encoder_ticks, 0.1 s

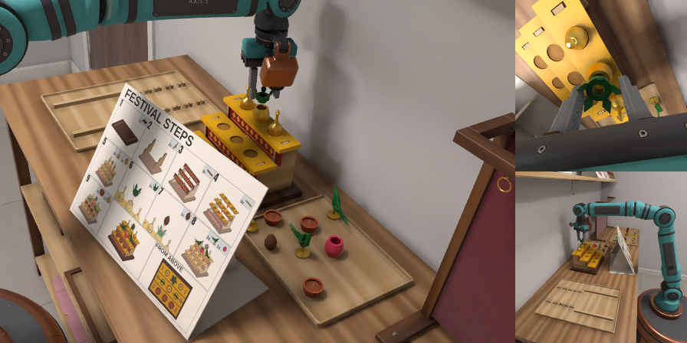R joints -22 14 80 0 85 110, 755 274 977, 0 0 -100, 100 3 0, 45. Base. Camera 457 -769 1543, 23 78 -59, 97 -21 10
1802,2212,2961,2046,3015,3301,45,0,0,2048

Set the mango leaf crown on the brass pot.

1804,2211,2962,2046,3015,3299,36,0,0,2048
